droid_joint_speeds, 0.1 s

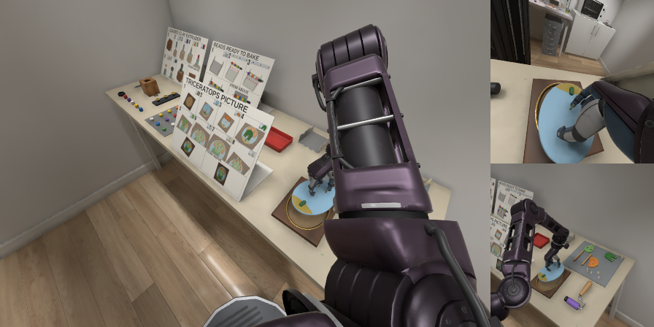R joints 117 26 137 91 -136 -72 -154, 306 -395 72, -32 -2 -95, 19 98 -9, 28, tips 13 11 104, 12 67 105, 5 37 55, -8 35 49, -18 35 44. Torso joints 612. Base. Camera 122 -39 552, 60 -30 -74, -45 -89 0

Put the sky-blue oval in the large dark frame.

[-0.05, -0.24, 0.11, 0.10, -0.22, 0.10, -0.33, 0.83, 0.000, 0.000, 0.000, 0.000, 0.000, 0.000, 0.000, 0.000, 0.000, 0.000, 0.000, 0.000, 0.000, 0.000, 0.000, 0.000, 0.000, 0.000, 0.00]
